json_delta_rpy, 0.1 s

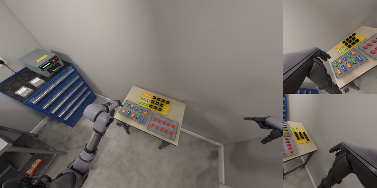R 573 -454 423, 1 5 -100, 88 48 3, 72, tips 15 -12 123, 26 105 125, 5 44 74, -11 40 66, -27 37 60. L 415 302 294, 0 0 -100, -100 0 0, 96, tips 15 12 123, 26 -105 124, 5 -106 125, -16 -106 122, -40 -102 103. Base. Head 23 56. Camera 225 28 942, 51 22 -83, 40 -92 0

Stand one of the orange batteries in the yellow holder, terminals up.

{"right": {"grip": 0.74}, "base": {"forward": -0.6, "left": 0.6, "turn_left": 0.2}}
